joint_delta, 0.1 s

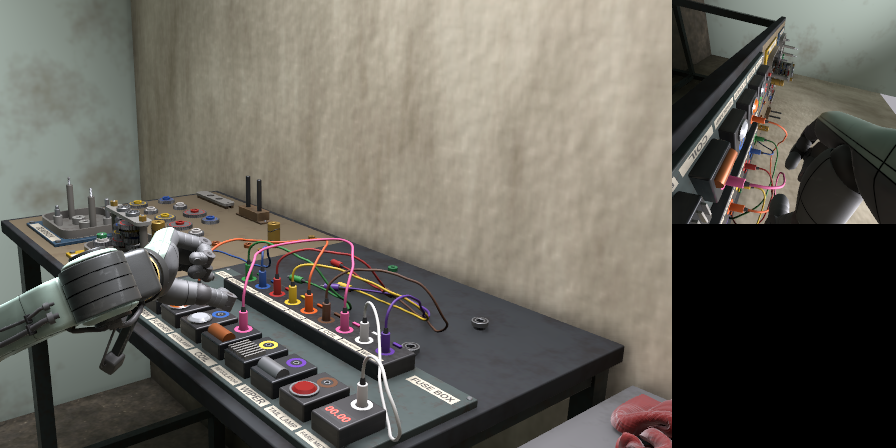R joints 86 -4 122 82 -98 -129, 348 -329 119, 80 -46 -38, 56 81 19, 21, tips 22 28 129, 23 84 131, 8 53 88, -13 49 79. Torso joints 624. Base. Camera -471 -829 476, 89 36 -27, 38 -93 2

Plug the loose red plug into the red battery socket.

R484503553471535634499t500501500i500500500m500500501r500500500 B500500500
